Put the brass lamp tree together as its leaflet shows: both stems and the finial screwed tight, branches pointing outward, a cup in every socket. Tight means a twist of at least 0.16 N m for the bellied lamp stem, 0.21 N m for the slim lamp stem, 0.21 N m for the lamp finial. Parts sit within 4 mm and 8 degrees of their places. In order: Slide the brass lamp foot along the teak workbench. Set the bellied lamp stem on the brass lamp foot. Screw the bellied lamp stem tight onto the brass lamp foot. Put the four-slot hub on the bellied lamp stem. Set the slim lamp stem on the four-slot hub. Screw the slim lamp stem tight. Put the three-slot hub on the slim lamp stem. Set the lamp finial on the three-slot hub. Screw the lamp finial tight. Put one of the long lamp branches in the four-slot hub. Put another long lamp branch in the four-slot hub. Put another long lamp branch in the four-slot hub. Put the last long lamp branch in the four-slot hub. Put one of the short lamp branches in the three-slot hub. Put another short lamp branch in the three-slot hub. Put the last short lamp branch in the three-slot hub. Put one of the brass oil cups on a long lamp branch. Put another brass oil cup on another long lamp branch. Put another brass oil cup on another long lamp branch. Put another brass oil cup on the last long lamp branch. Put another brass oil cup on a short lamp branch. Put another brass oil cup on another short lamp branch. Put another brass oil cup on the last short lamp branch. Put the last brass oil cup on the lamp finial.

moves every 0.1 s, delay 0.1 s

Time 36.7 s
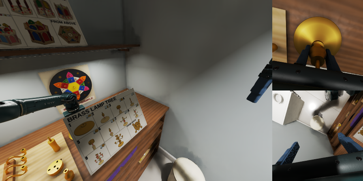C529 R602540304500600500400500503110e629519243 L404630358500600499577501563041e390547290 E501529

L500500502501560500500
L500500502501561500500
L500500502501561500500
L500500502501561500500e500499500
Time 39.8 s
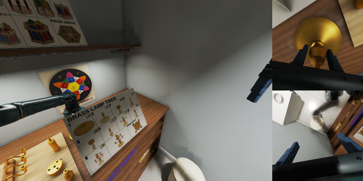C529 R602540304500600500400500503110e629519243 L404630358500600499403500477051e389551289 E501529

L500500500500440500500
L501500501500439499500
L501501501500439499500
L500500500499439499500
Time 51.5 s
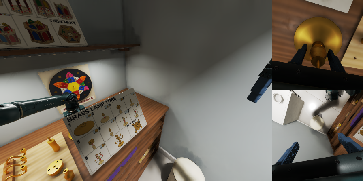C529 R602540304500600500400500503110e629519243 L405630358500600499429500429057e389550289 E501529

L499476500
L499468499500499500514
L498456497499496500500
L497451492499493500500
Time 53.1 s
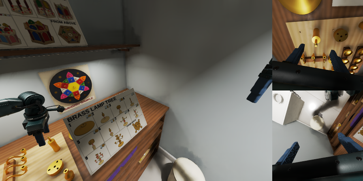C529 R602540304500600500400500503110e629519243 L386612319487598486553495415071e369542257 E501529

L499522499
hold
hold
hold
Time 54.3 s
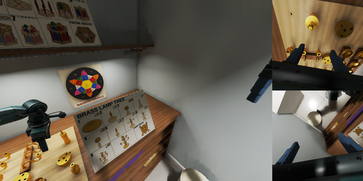C529 R602540304500600500400500503110e629519239 L385620319487598486555495417071e369544260 E501529

B520474575
B519475573
B518478567
B516481558
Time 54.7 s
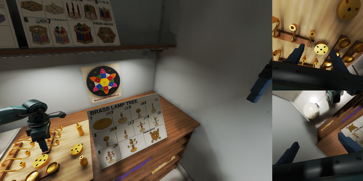C529 R602540304500600499400500503110e628519239 L385620319487598486555495417071e369544260 E501529

B512485546
B508489531
B503495516
hold
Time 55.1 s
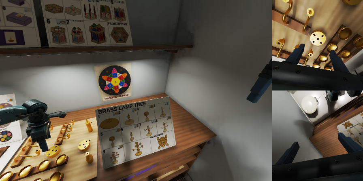C529 R602540304500600499400500503110e629519242 L385620319487598486555495417071e369544258 E501529

hold
hold
hold
hold
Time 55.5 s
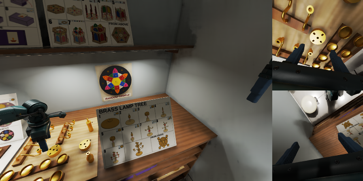C529 R602540304500600500400500503110e629519243 L385620319487598486555495417071e369544258 E501529

hold
L500507499500493502500
L499514499500487503500
L499518499501484504500
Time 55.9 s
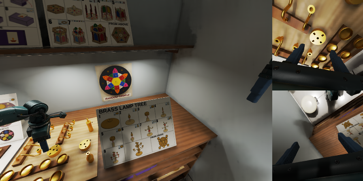C529 R602540304500600500400500503110e629519243 L385622318486598485560496420071e369545258 E501529

L499517499501485504500
L499511499501490503500
hold
L500500500500500500500
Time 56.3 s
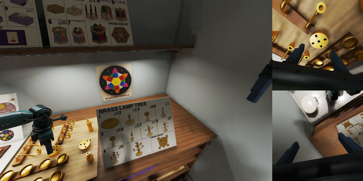C529 R602540304500600500400500503110e629519243 L385627318484597484573501432071e370546261 E501529

hold
hold
L501503500
L501507501
L501513501
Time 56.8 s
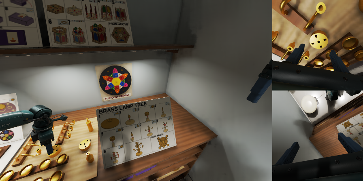C529 R602540304500600500400500503110e629519243 L385628318484597484573500432071e370546261 E501529

L501517502
L501518502
L502518502
L502514501
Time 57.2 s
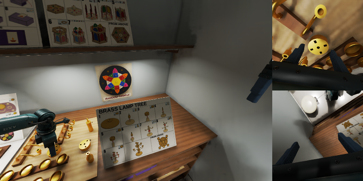C529 R602540304500600500400500503110e629519243 L385635319484597484573500432071e372548264 E501529

L501510501
hold
L500502500
hold
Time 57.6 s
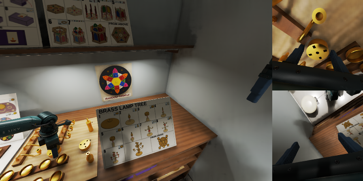C529 R602540304500600500400500503110e629519243 L386639319484597484573500432071e372549266 E501529

hold
L500500500500500500460
L500500500500500500460
L500500500500500500460
L500500500500500500460
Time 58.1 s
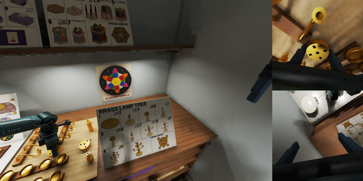C529 R602540304500600500400500503110e629519243 L386639319484597484573500432057e372549266 E501529

L500500500500500500490
L500500500500500500490
L500499500500500500490
L500496500
L500491500500499500500
L502481502501497500500
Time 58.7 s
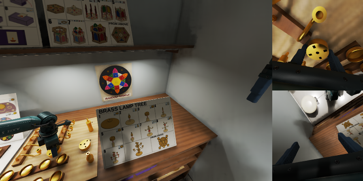C529 R602540304500600500400500503110e630519243 L386638319484597484573500432057e372549265 E501529

L505472504502493500500
L509459507503485500500
L513450510505478500500e499487496
L517445514506472501500e501485501
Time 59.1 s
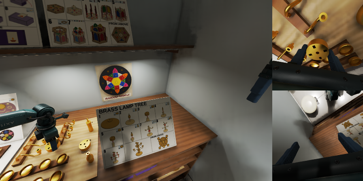C529 R602541304500600500400500503110e630519243 L389622322488598486585503448057e371545262 E501529

L519444515506469501500e502487504
L522449518506466500500e504489508
L526457522506464499500e507488514
L533472527506462499500e512487523
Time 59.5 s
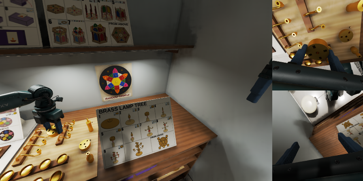C529 R602540304500600500400500503110e630519243 L397603328492599489599506488057e372541264 E501529

L538485531505460499500
L543495535505457498500
L545501538505456497500
L546504539504455496500
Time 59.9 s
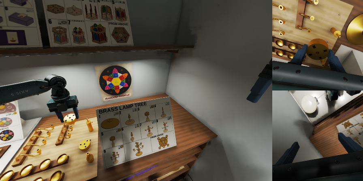C529 R602540304500600500400500503110e629519243 L413598341499600494589503545057e378537275 E501529

L547504539503455495500
L547504539502455494500
L546503538502455494500
L546503539501455494500e537500530
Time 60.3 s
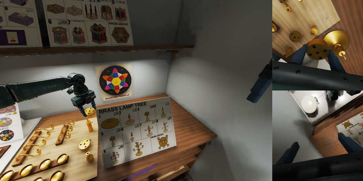C529 R602540304500600500400500503110e629519243 L432601357508600500544496590057e391538290 E501529

L546503539500456493500e541501530
L546503539499456492500
L544504537498457492500
L536502531498465493500
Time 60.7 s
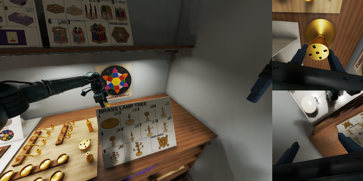C529 R602540304500600500400500503110e629519243 L454603375516598507473498596057e412540304 E501529

L526501522499475495500
L512500512500487497500
hold
hold
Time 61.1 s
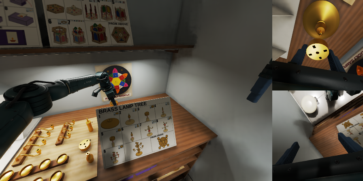C529 R602540304500600500400500503110e629519243 L461604381519598510452501588057e420541307 E501529

hold
L495499497
L491500494
L487501492500501500500
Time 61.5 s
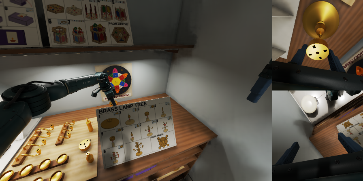C529 R602540304500600500400500503110e629519243 L460604380519598510452500588057e419541307 E501529

L487502492
L489503494499501501500
L494503496
L498503498
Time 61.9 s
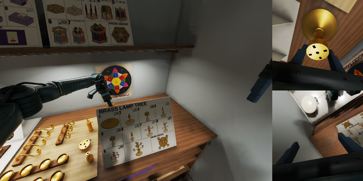C529 R602540304500600500400500503110e629519243 L455606378518598509453501588057e414542305 E501529

L499504499
L499504500
L500504500
L501504500
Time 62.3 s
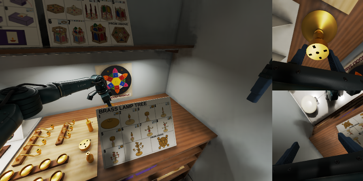C529 R602540304500600500400500503110e629519243 L455608378518598509453501588057e414542305 E501529

L501504499
L500505499
hold
hold
L500502499
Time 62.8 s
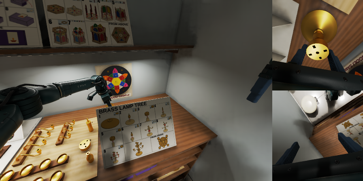C529 R602540304500600500400500503110e629519243 L455608378518598509453500588057e413543305 E501529

L501499499
L502494500
L505490502
L510488506
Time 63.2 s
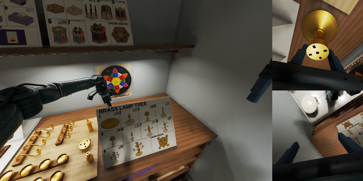C529 R602540304500600500400500503110e629519243 L456607378518598509453501588057e415542305 E501529

L515490508
L515493507
L511495505
L505497503
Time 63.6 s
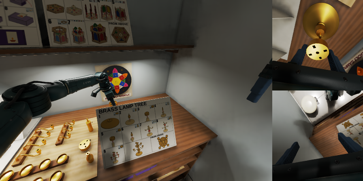C529 R602540304500600500400500503110e629519243 L461604380518598509453501588057e420542307 E501529

hold
hold
hold
L495499497
L490500494
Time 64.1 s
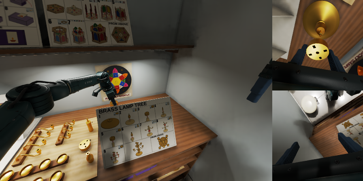C529 R602540304500600500400500503110e629519243 L462604381518598509453501588057e421542308 E501529

L486501493
L486502492500499499500
L490503494
L494503496
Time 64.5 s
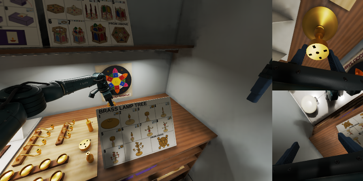C529 R602540304500600500400500503110e629519243 L456605378519598509452501588057e414542305 E501529

L497503498
L499504499
L500504500
L500504500
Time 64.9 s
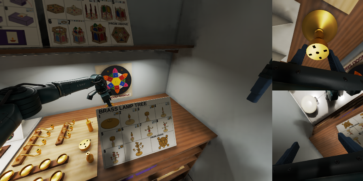C529 R602540304500600500400500503110e629519243 L455607377519598509452501588057e413542305 E501529

L500503500
L500503500
L500501500
hold
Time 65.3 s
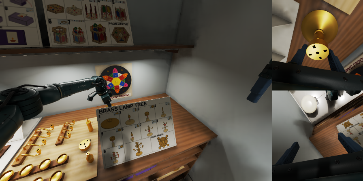C529 R602540304500600500400500503110e629519243 L455609377519598509453501588057e414543305 E501529

hold
L500498500501500500500
hold
hold
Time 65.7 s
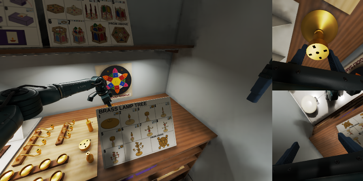C529 R602540304500600500400500503110e629519243 L455610377519598509452501588057e413544305 E501529

L500504500
L500509500
L500514500
L499519500
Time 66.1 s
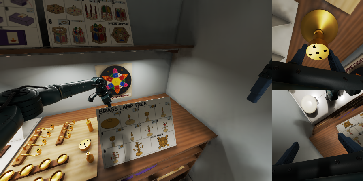C529 R602540304500600500400500503110e629519243 L455611378519598510453500588057e413544305 E501529

L499521499499500501500
L499522499499500502515
L499511500499500501500
hold
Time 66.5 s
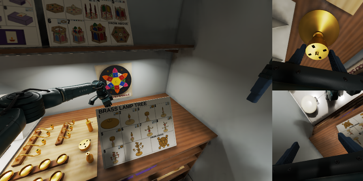C529 R602540304500600499400500503110e629519242 L455617377519598510453500588068e414547305 E501529

hold
hold
hold
hold
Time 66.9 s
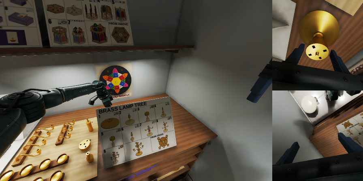C529 R602540304500600500400500503110e629519243 L455617377519598509453501588072e414547305 E501529

L499493499
L497485498500501500500
L487480491500505502500
L477482483500510505500
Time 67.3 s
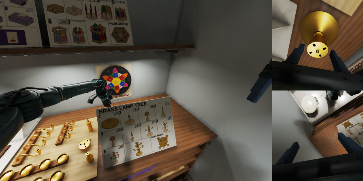C529 R602540304500600500400500503110e629519243 L454613377518598509454501589072e413545305 E501529

L463489474500517507500
L453495466499523509472
L447499462498525510500e462489473
L449499462497525510500
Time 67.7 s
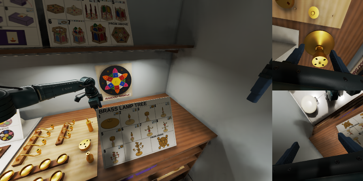C529 R602540304500600500400500503110e629519243 L435608363508600504484497599062e396539295 E501529

L458500469497521508500
L470500478497515505500
L484500489498508503500
L494500496499503501500
